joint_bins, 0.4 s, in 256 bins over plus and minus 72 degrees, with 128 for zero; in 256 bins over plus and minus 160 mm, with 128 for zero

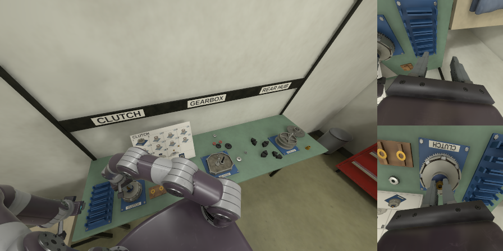R joints -45 63 17 61 0 40 37, 411 165 99, -1 -1 -100, -15 99 -1, 16. L joints 30 18 35 119 0 -20 -51, 385 377 206, 40 24 -88, 27 89 36, 54. Torso joints 835. Base. Camera 14 -36 904, 61 -32 -72, -47 -88 0

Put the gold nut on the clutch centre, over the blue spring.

128 128 128 128 127 129 211 1 128 128 128 128 128 128 128 147 128 128 128 128
